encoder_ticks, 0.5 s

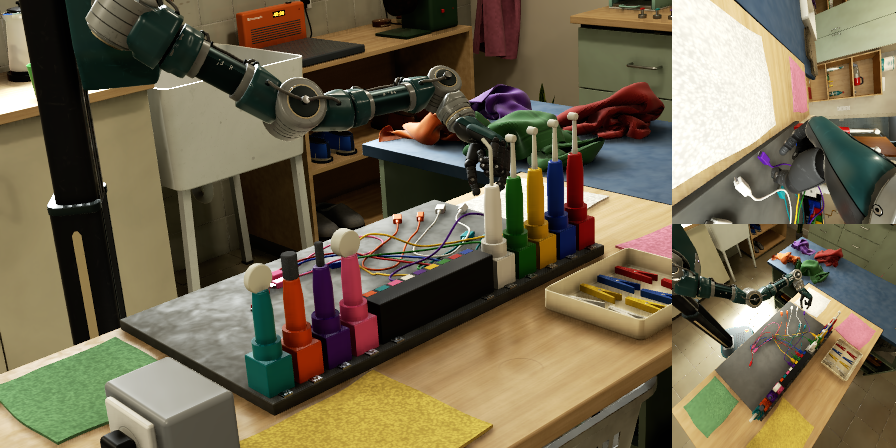R joints 51 -1 -38 44 -21 -87 40, 686 -146 70, -22 -52 -82, 91 -41 1, 10, tips 15 28 125, 15 65 126, 6 43 74, -10 40 66, -21 39 59. Torso joints 782. Base. Camera 282 -2012 710, 6 94 -34, 99 -9 -8
2632,2035,1613,2551,1807,1054,2509,10,15,28,125,15,65,126,6,43,74,-10,40,66,-21,39,59,782,0,0,2048

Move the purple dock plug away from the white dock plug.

2612,2035,1599,2502,1790,1129,2543,10,15,28,125,16,64,126,6,43,74,-10,40,66,-21,39,59,782,0,0,2048
